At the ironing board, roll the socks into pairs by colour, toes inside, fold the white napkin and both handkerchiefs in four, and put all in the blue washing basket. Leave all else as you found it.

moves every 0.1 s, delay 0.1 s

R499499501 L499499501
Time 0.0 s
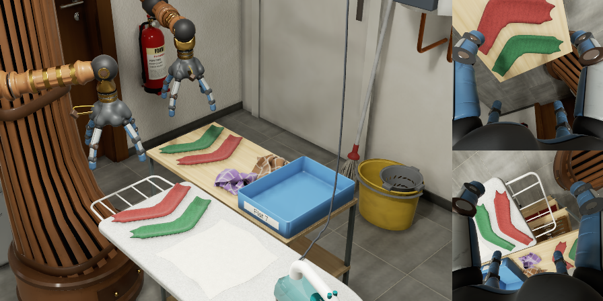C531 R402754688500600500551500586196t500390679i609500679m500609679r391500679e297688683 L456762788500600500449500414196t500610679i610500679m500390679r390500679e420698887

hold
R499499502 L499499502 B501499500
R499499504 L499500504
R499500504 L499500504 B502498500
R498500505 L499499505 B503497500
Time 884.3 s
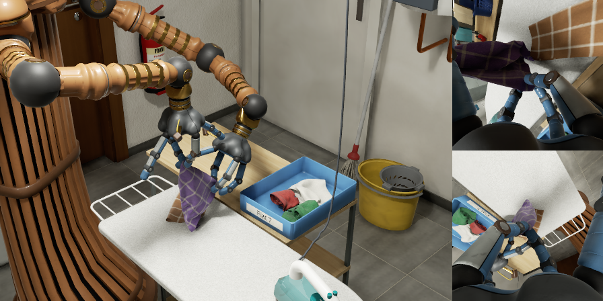C531 R461736638502600502432500573000t500489679i646500657m500506675r354500657e385639569 L481774663454577457459525588000t500504675i639500661m501486680r465500679e478718792

R493501492 L498489504506496498500
R493501492 L498488503506496498500
R493501492500500500500e492500496 L497488502506496497500
R493501492e492500496 L496488502506496497500
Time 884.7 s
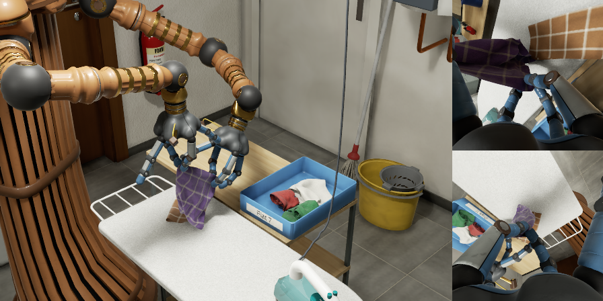C531 R458737634502600502431500572000t500489679i646500657m500506675r354500657e380639567 L481769664460583461454519587000t500504675i639500661m501486680r465500679e481713792

R492502492e492502496 L496487501506496497500
R492502493500499500500e492503496 L496488500507496496500e510481492
R494502494e494502497 L496490500506497497500
L498494501
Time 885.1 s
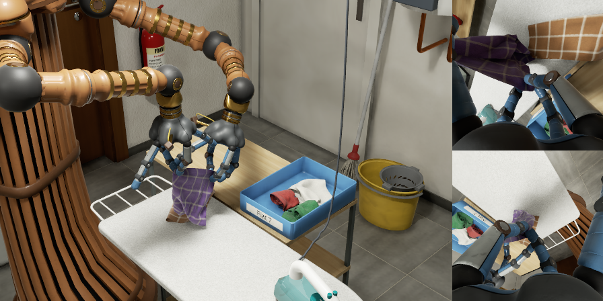C531 R456738630502600502430500572000t500489679i646500657m500506675r354500657e376639565 L480765664467589467450513586000t500504675i639500661m501486680r465500679e485706790

hold
R500498502
hold
hold
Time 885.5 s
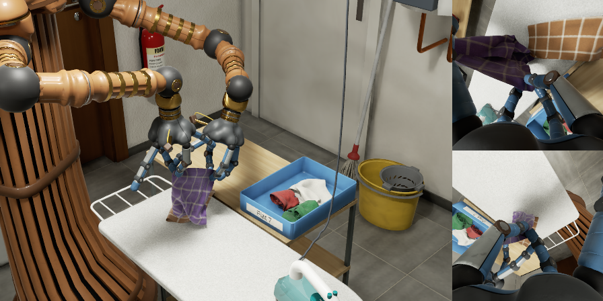C531 R456738630502600502430500572000t500489679i646500657m500506675r354500657e376639565 L480764664467589468450512586000t500504675i639500661m501486680r465500679e485706790

hold
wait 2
R496501498 L498494500503498498500
R494502494500500499500 L496489500506496496500
R493502492 L494488499506495496500
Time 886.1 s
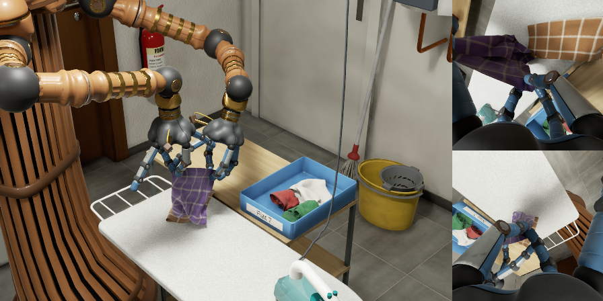C531 R455739629502600502430500572000t500489679i646500657m500506675r354500657e374640564 L479763664469590470448511585000t500504675i639500661m501486680r465500679e486702788

R492502492 L493489498506495496500
R493503493500499500500 L494488498506496496500
R494503493 L495488497506496497500
R494503493 L495489497506496497500
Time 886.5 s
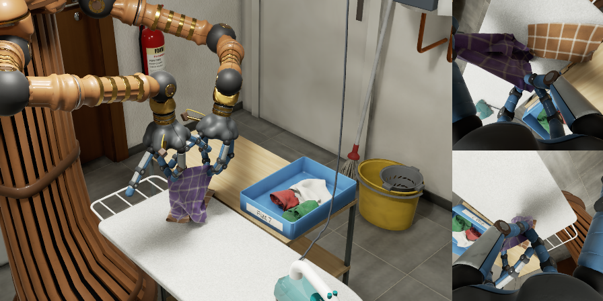C531 R452740625503600503430500571000t500489679i646500657m500506675r354500657e369641563 L477758663477594477443506582000t500504675i639500661m501486680r465500679e489696783

R493503493 L494489497505496496500e505484484
R493503494 L493489497505496496500e505482484
R493503494501500500500 L494489497505496496500
R494503494 L494489497505496496500
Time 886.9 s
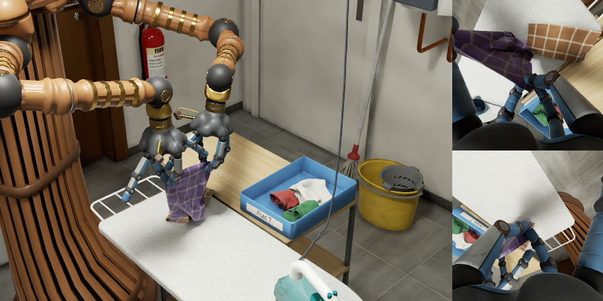C531 R449742621503600503430500571000t500489679i646500657m500506675r354500657e365642561 L475754661484597483438503578000t500504675i639500661m501486680r465500679e491689776

R494502494500499499500 L494489497505496497500
R494502494e494500499 L494490496504496497500
R494503494e495500499 L494491496504496496500
R495502495 L493491496504497496500
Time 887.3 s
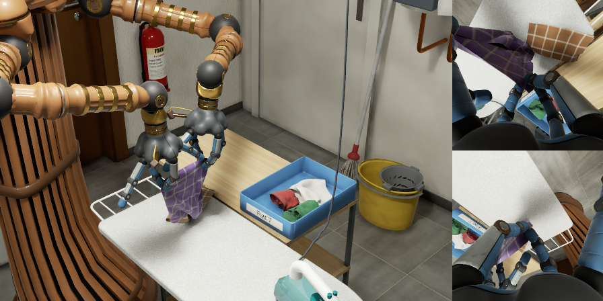C531 R447744618503600504429500570000t500489679i646500657m500506675r354500657e361642560 L473750659490599489433501574000t500504675i639500661m502486680r465500679e492684769

R495502495 L493491496504497497500
R495502495 L493492496504497497500
R496502496 L495492496503497497500
R497501498 L497495498502498498500
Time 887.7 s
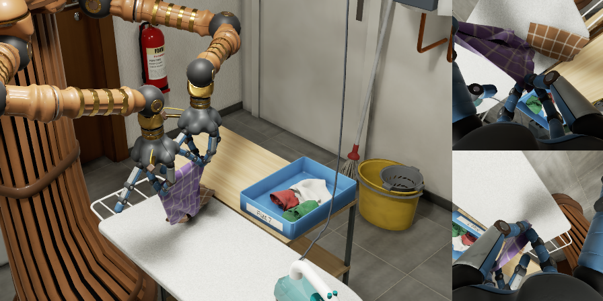C531 R445745615503600504429500570000t500489679i646500657m500506675r354500657e358643560 L470746657495600495430500571000t500504675i639500661m502486680r465500679e491680762

hold
L499499502
hold
L499499502
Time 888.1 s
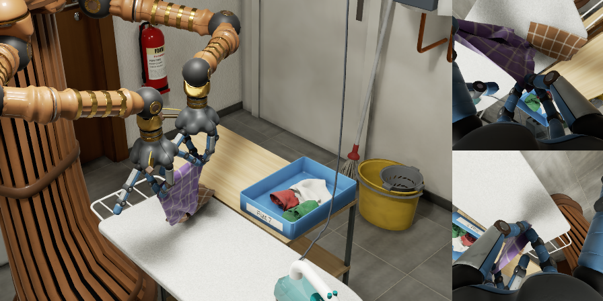C531 R445745615503600504429500570000t500489679i646500657m500506675r354500657e358643560 L470745656497600496429500570000t500504675i639500661m502486680r465500679e491679762

hold
hold
L500500502
L500500503
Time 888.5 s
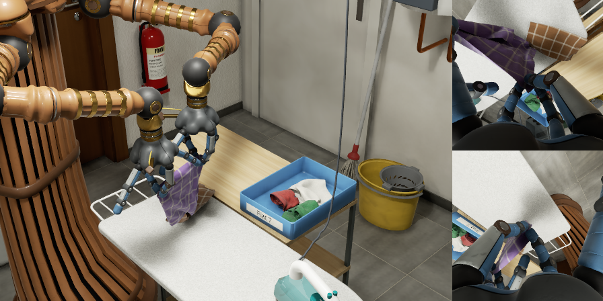C531 R445745615503600504429500570000t500489679i646500657m500506675r354500657e358643560 L470745656497600496429500570000t500504675i639500661m502486680r465500679e491679762

hold
hold
hold
hold
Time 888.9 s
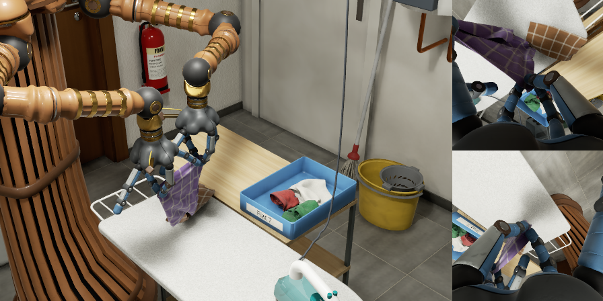C531 R445745615503600504429500570000t500489679i646500657m500506675r354500657e358643560 L470746656497600496429500570000t500504675i639500661m502486680r465500679e491679762

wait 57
R499499502 L499499502
R496500504 L496499504
R491500506 L491500506
R484502510 L484502510e500502503
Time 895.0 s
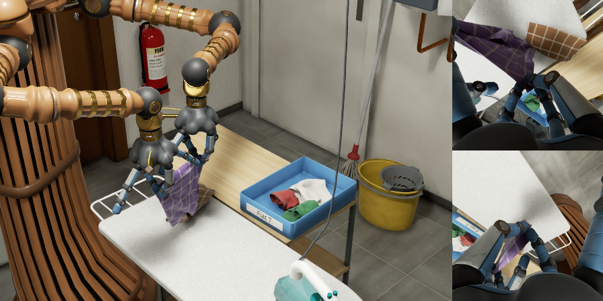C531 R443746616503600504429500570000t500489679i646500657m500506675r354500657e357643559 L469746657497600496429500570000t500504675i639500661m502486680r465500679e491680763

R479504513 L479504514e500504505
R477506515 L477506515e500506507
R476507515 L477508515e499509506
R477508514 L478509515e499509506
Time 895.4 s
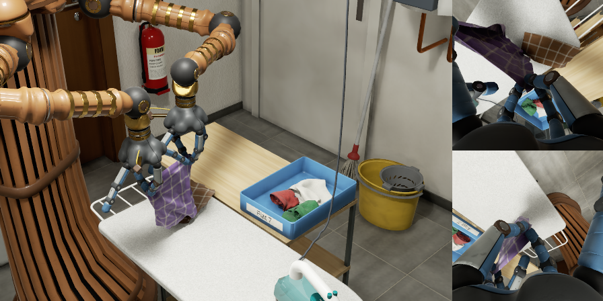C531 R433748622504600504429500570000t500489679i646500657m500506675r354500657e353644559 L459749663497600496429501570000t500504675i639500661m502486680r465500679e492682766

R480510513 L479509514e499508505
R485508510 L485507510e499506503
R490505507 L491505507
R495502504 L495503504
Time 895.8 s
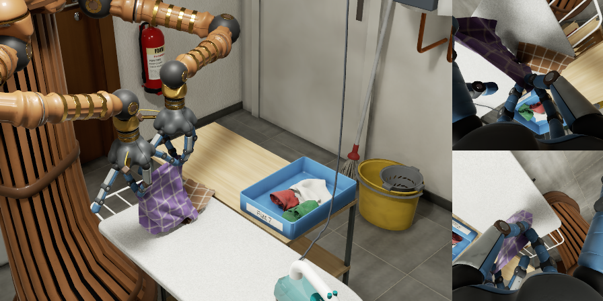C531 R427752626504600504429500570000t500489679i646500657m500506675r354500657e351646558 L452752667497600496429501570000t500504675i639500661m502486680r465500679e491684768

hold
hold
hold
hold
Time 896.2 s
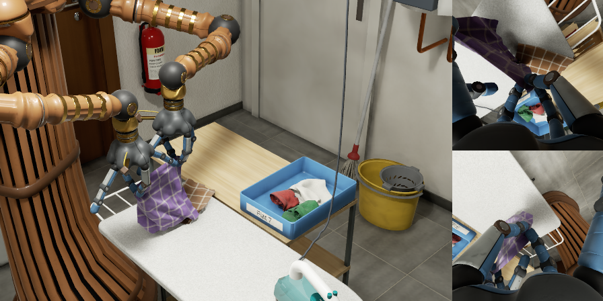C531 R427752626503600504429500570000t500489679i646500657m500506675r354500657e351646558 L452753667497600496429500570000t500504675i639500661m502486680r465500679e491685768

hold
hold
hold
hold
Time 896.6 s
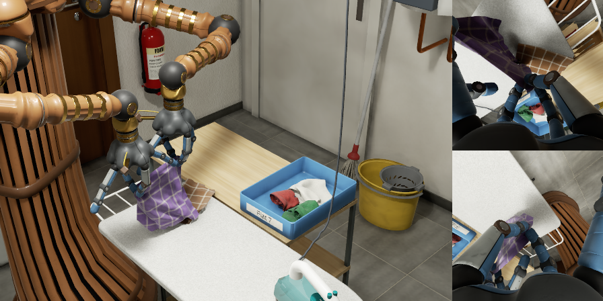C531 R427752626503600504429500570000t500489679i646500657m500506675r354500657e351646558 L452753667497600496429500570000t500504675i639500661m502486680r465500679e491685768

hold
hold
hold
hold
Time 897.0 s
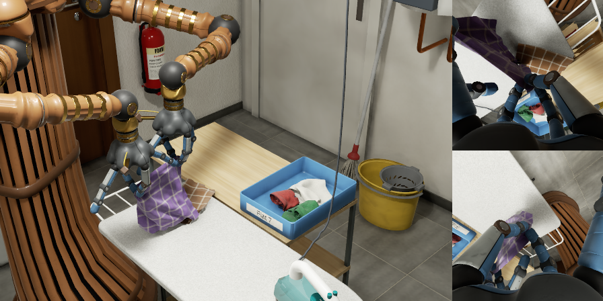C531 R427752626503600504429500570000t500489679i646500657m500506675r354500657e351646558 L452753667497600496429500570000t500504675i639500661m502486680r465500679e491685768

hold
hold
hold
hold
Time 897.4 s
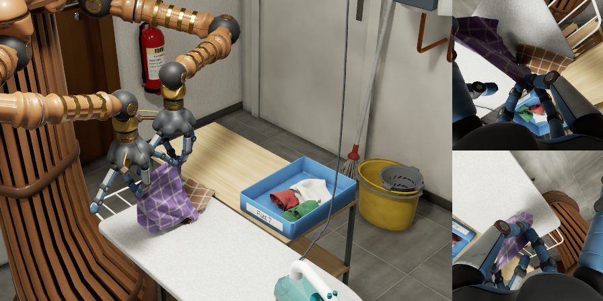C531 R427752626503600504429500570000t500489679i646500657m500506675r354500657e351646558 L452753667497600496429500570000t500504675i639500661m502486680r465500679e491685768

hold
hold
hold
hold
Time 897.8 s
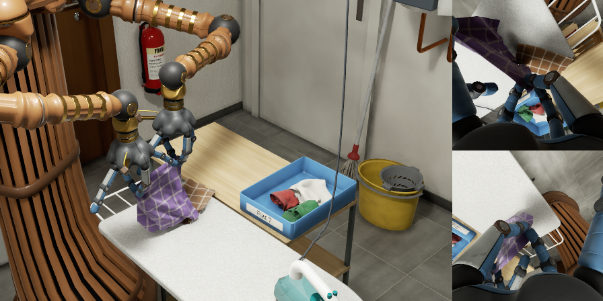C531 R427752626503600504429500570000t500489679i646500657m500506675r354500657e351646558 L452753667497600496429500570000t500504675i639500661m502486680r465500679e491685768

hold
hold
hold
hold
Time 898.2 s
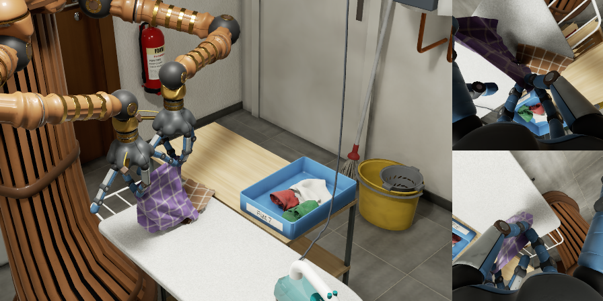C531 R427752626503600504429500570000t500489679i646500657m500506675r354500657e351646558 L452753667497600496429500570000t500504675i639500661m502486680r465500679e491685768

hold
hold
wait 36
R501498500 L502497500
R504496498 L505496499
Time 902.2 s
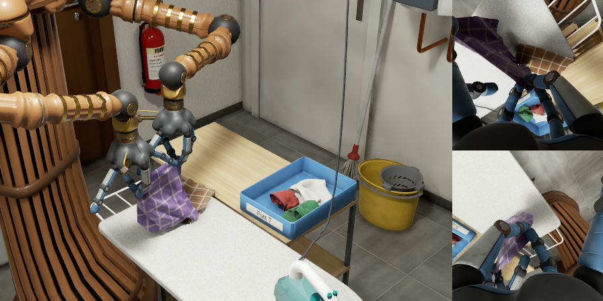C531 R427752626503600504429500570000t500489679i646500657m500506675r354500657e351646558 L452752667497600496429500570000t500504675i639500661m502486680r465500679e491685768

R509493496 L509493496
R513491494e506494501 L513492494
R516491491e508494502 L516492492
R518492490e509497502 L518492491
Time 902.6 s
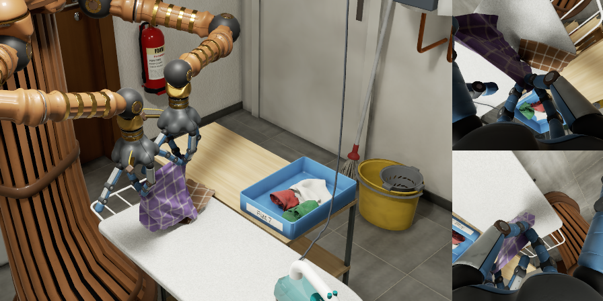C531 R432749622503600504429500570000t500489679i646500657m500506675r354500657e353644559 L458749664496600496429500570000t500504675i639500661m502486680r465500679e491683766

R518494490e508500501 L519493490
R518496490e509501501 L519496490
R518497490e510502501 L517497490
R516497491e509502501 L516497492
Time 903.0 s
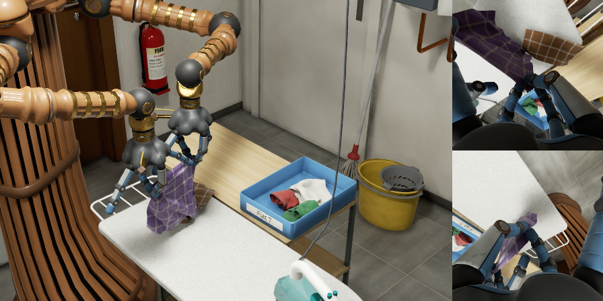C531 R441747617503600504429499570000t500489679i646500657m500506675r354500657e356644559 L466747659496600497429500570000t500504675i639500661m502486680r465500679e491680763

R511498494e508504501 L512498495
R506499497e506502501 L506499498
R502499500 L502499500
R500499501
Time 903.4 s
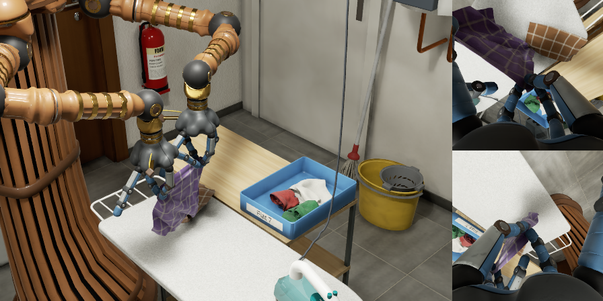C531 R445747615503600504429499570000t500489679i646500657m500506675r354500657e358644560 L470747657496600496429500570000t500504675i639500661m502486680r465500679e491680762

hold
hold
hold
hold
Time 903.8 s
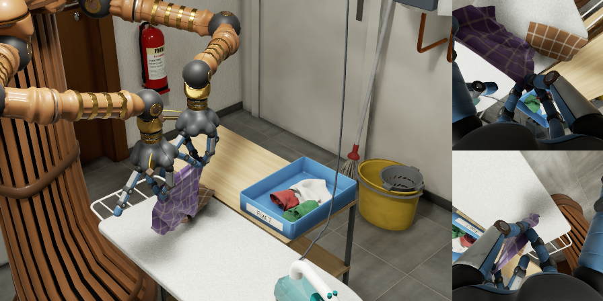C531 R445747615503600504429500570000t500489679i646500657m500506675r354500657e358644560 L470747656497600496429500570000t500504675i639500661m502486680r465500679e491680762

hold
hold
hold
hold
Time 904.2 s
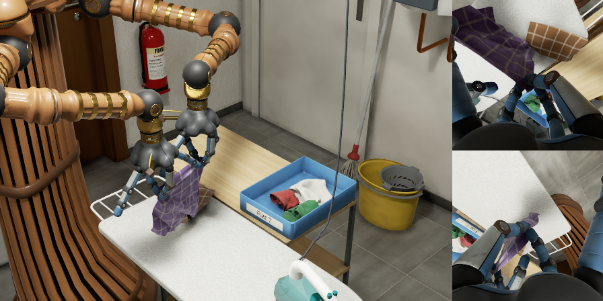C531 R445747615503600504429500570000t500489679i646500657m500506675r354500657e358644560 L470747656497600496429500570000t500504675i639500661m502486680r465500679e491680762

hold
hold
hold
hold
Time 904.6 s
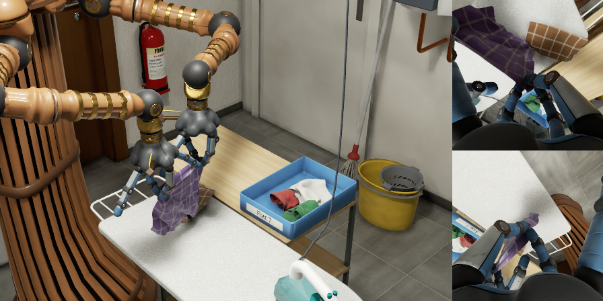C531 R445747615503600504429500570000t500489679i646500657m500506675r354500657e358644560 L470747656497600496429500570000t500504675i639500661m502486680r465500679e491680762

hold
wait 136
R501500500 L501500500
R505501498 L505502498
R510504495 L510504495
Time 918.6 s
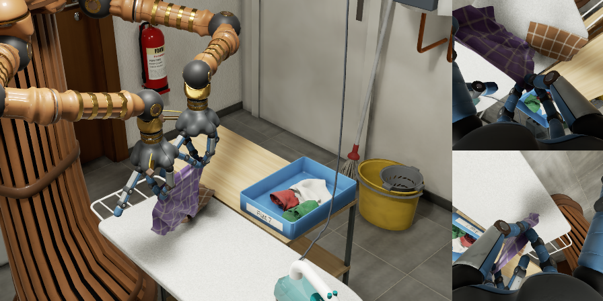C531 R445747614503600504429500570000t500489679i646500657m500506675r354500657e359644560 L471748656497600496429500570000t500504675i639500661m502486680r465500679e491680761

R513506493 L514506493
R516509491 L517509491e498501491
R518511490 L518511491e498501490
R518512490 L518512491
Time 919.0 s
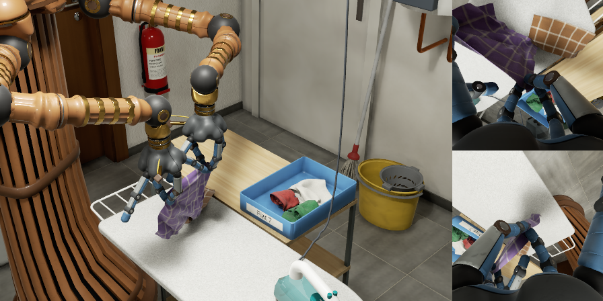C531 R452751610503600504429499570000t500489679i646500657m500506675r354500657e363648560 L478751652496600496429500570000t500504675i639500661m502486680r465500679e490681758

R517513491 L517513491
R516514491e515512503 L517515492
R516516491e514512503 L517516492
R516517492e513514503 L516517492
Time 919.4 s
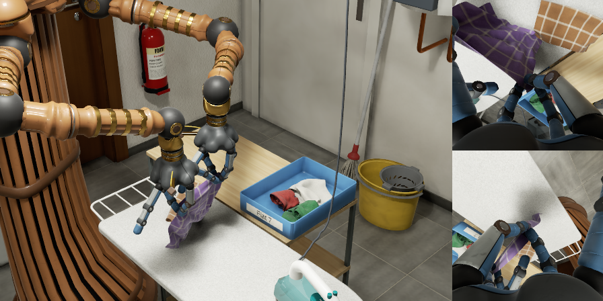C531 R460758605503600504429499570000t500489679i646500657m500506675r354500657e369653561 L486758647496600497429499570000t500504675i639500661m502486680r465500679e489683754

R516517492e515516504 L516517492
R516516491e514514504 L516516492
R516516491e515514504 L516516492
R516516491 L516516491
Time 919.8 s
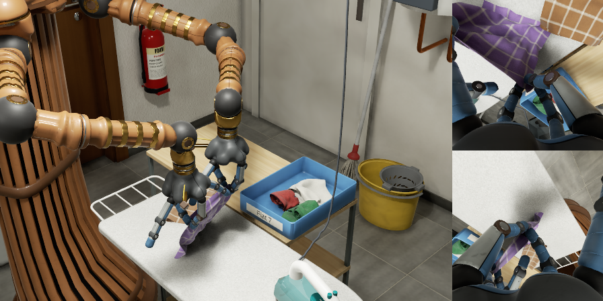C531 R467766601503600504429499570000t500489679i646500657m500506675r354500657e375659563 L493766642496600497429499570000t500504675i639500661m502486680r465500679e487686748

R515515492 L516515491
R514514493 L515514493
R512512493 L512512494
R508508496 L508508496
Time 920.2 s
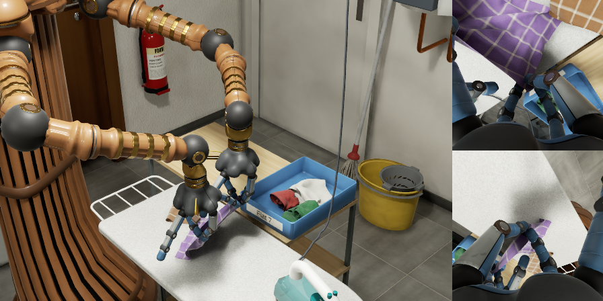C531 R475773596503600504429499570000t500489679i646500657m500506675r354500657e379665564 L500773638496600497429499570000t500504675i639500661m502486680r465500679e484689743

R505503499 L505504499e496500492
R502500500 Le498498494
hold
hold
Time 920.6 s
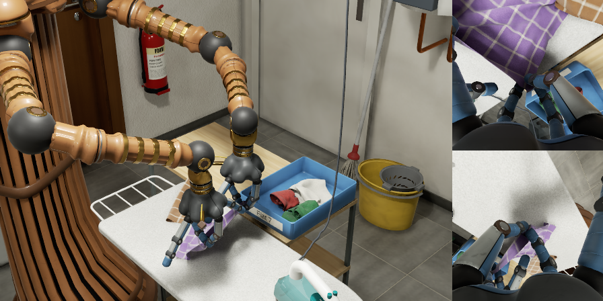C531 R477775595503600504429499570000t500489679i646500657m500506675r354500657e381666565 L502775637496600496429500570000t500504675i639500661m502486680r465500679e483689741

hold
L500499501
R499499501
R500499501500499500500
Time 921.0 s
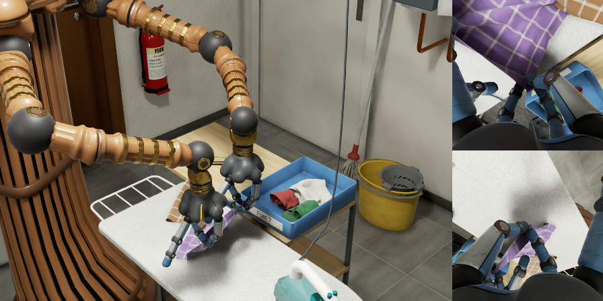C531 R477775595503600504429500570000t500489679i646500657m500506675r354500657e380666565 L502775637496600496429500570000t500504675i639500661m502486680r465500679e483689741

R501499501 L500499502500499500500
R503499501500499500500 L501499503500498500500
R506499501500497500500 L503499503500498500500
R509499501500496500500 L504500504500497500500
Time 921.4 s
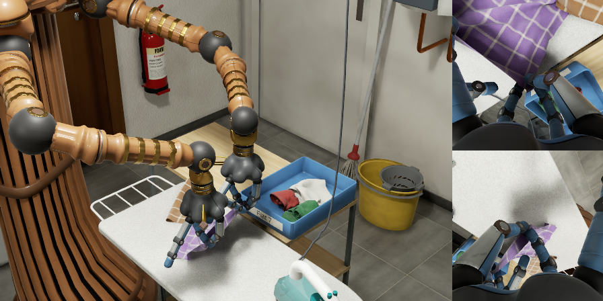C531 R478775595503600504427499568000t500489679i646500657m500506675r354500657e382667566 L503775637497600496427500568000t500504675i639500661m502486680r465500679e483689742

R511500501500496500500 L504500504500496500500
R512500501499496500500e514502507 L505500505500495500500
R512500501499496500500e516503508 L505500505500495500500
R512499501500496500500e515506508 L505500504499496500500
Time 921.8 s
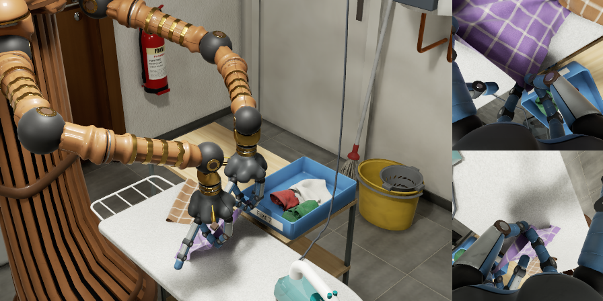C531 R484775595503600504423499563000t500489679i646500657m500506675r354500657e387667568 L506776638496600496422500563000t500504675i639500661m502486680r465500679e484689742

R512500501500495499500e513505507 L505499504499496500500
R511500500499496499500 L505499504500496500500
R510499501499497500500 L504500504500496500500
R508499501500497500500 L503499504500497500500
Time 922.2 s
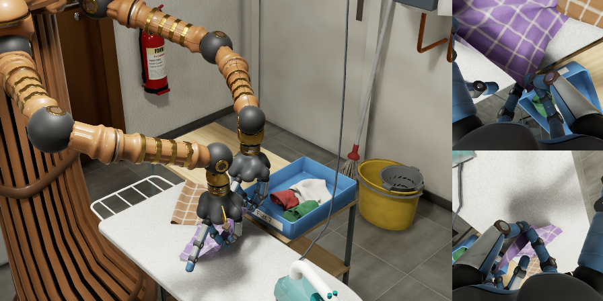C531 R489776595503600504419499558000t500489679i646500657m500506675r354500657e391668570 L508776639497600496419500558000t500504675i639500661m502486680r465500679e484690743

R504499501 L502500503500498500500
R502499501
L499499502
hold
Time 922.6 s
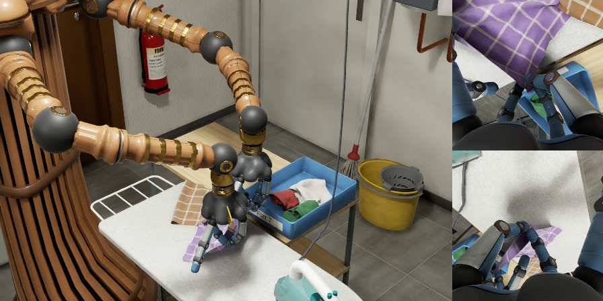C531 R491776595503600505418499557000t500489679i646500657m500506675r354500657e392669571 L509776640497600496418500557000t500504675i639500661m502486680r465500679e484690743

R499498501
hold
hold
R499499501500499500500
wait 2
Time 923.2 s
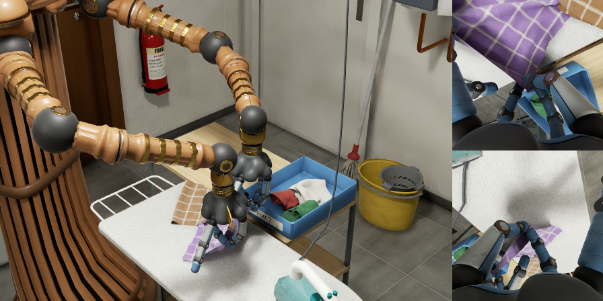C531 R491776594503600505417499556000t500489679i646500657m500506675r354500657e392669571 L509776640497600496418500557000t500504675i639500661m502486680r465500679e484690743

hold
R497499502499500499500 L497499502500500499500
R495499503 L495499503
R492499505499500499500 L491499505499500498500
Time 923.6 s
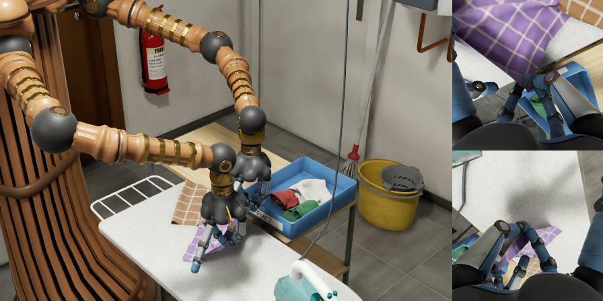C531 R490776595503600504417500556000t500489679i646500657m500506675r354500657e391669570 L508776640497600496418500557000t500504675i639500661m502486680r465500679e484690744

R489499506498501498500 L488499507498500498500
R486500507498500497500 L485500509498499498500e503502512
R484501508498500497500 L484501509498499497500e503501512
R484502508498500497500 L483502509498500497500
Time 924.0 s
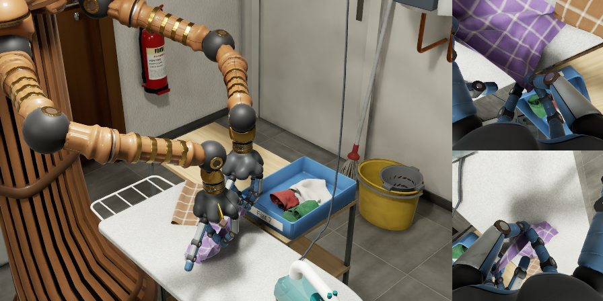C531 R485776597507600501418505557000t500489679i646500657m500506675r354500657e386668568 L502777643502600493417506556000t500504675i639500661m502486680r465500679e486691751

R486502508498500496500e492497496 L484503509497500497500
R486504509497500496500e493500497 L485505509497500496500
R486506509497501496500e493502497 L485507509497500496500
R486508508497501495500 L485507508497500496500
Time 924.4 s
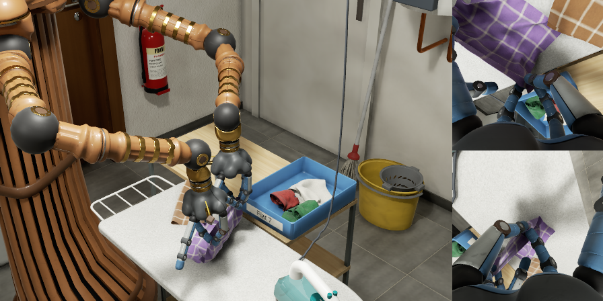C531 R479779601513599497419513557000t500489679i646500657m500506675r354500657e381666565 L496779646508599488418513556000t500504675i639500661m502486680r465500679e487693758

R486509507497500495500 L485508509497500495500
R487508507497500495500 L485508508497500495500
R487509507497500496500 L485509507497499496500
R486509506497500496500 L485510507497499496500e498507507
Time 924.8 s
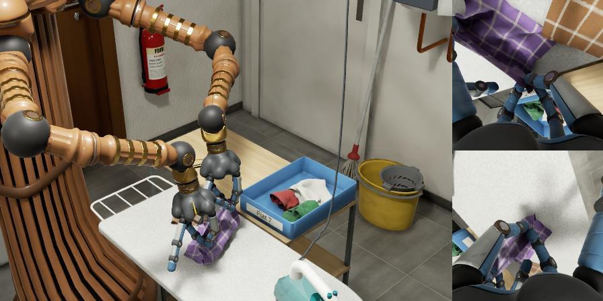C531 R474783603520598493420521556000t500489679i646500657m500506675r354500657e376668564 L490783649515598484419521554000t500504675i639500661m502486680r465500679e487698763

R486509506497500496500 L486510507497500496500
R487510506497501496500 L486510507497500496500
R487511506497501495500 L486510507497500496500
R487511506497500495500 L487510506497500495500
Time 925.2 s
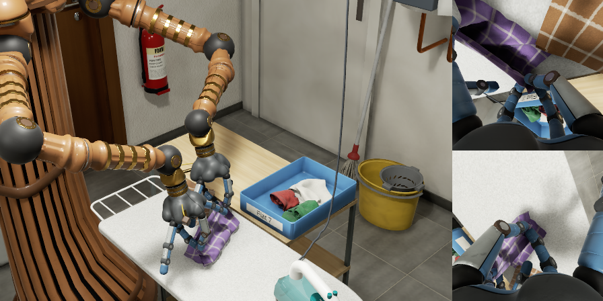C531 R468788605527596488422529556000t500489679i646500657m500506675r354500657e371673562 L484788651521596479420529553000t500504675i639500661m502486680r465500679e486701767

R487512506496500496500 L488511506497500495500
R489511505497500497500 L488511506497500496500
R491510504498500497500 L490509505498500497500e498506503
R494506503498500497500 L494506504499499498500
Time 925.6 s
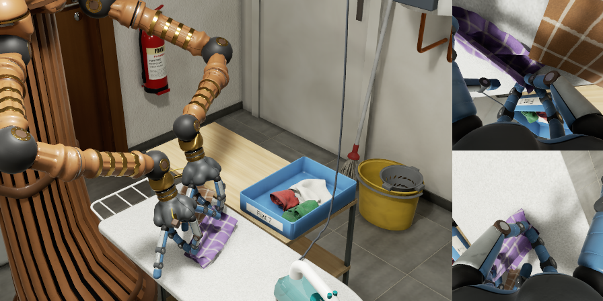C531 R464793607532593484424535554000t500489679i646500657m501506675r354500657e367679562 L479793653527593475422536552000t500504675i639500661m502486680r465500679e484705769

R496503503 L496503503499500499500
R498501502
hold
R499499501
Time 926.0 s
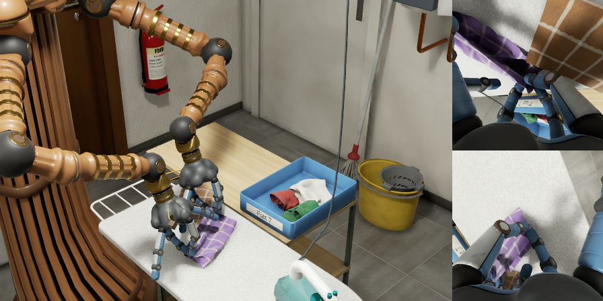C531 R463794607533593483424537554000t500489679i646500657m501506675r354500657e366680562 L479794653528593475423537551000t500504675i639500661m502486680r465500679e484706770

hold
L499499501
R498500501499500499500 L498500502
R496501502 L497501503499499499500
R494503504499501499500 L495502503499499498500
R493504504498501498500 L494503503499500498500
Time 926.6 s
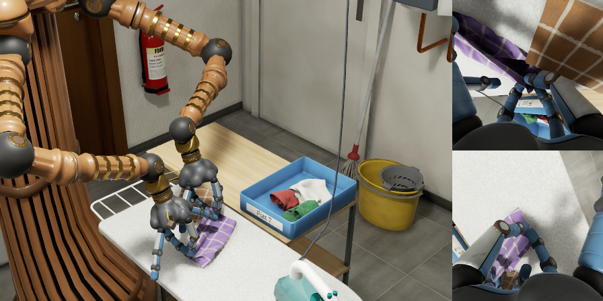C531 R462795607534592483425538554000t500489679i646500657m500506675r354500657e365682562 L478794654529592474422538550000t500504675i639500661m502486680r465500679e484707770

R492505504498500498500 L494504504498500498500
R492505504499500498500 L494504504498500498500
R494503503499500498500 L495503503499500498500
R496502502 L497502502
